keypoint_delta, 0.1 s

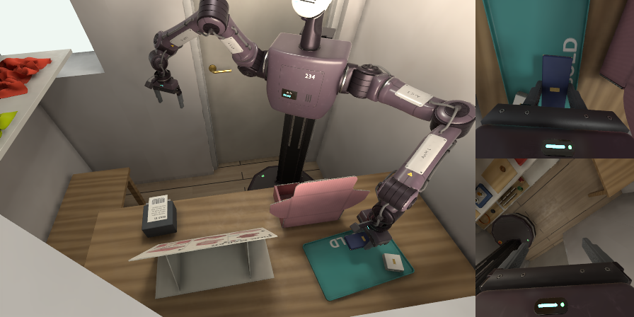R -343 687 960, 0 100 0, -92 0 40, 110. L 419 875 362, -1 100 -1, -20 0 98, 48. Base. Camera 946, -3 75 66, 100 4 0

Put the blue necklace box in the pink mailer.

R500500500499500500499501500 L488450500501500490496500509
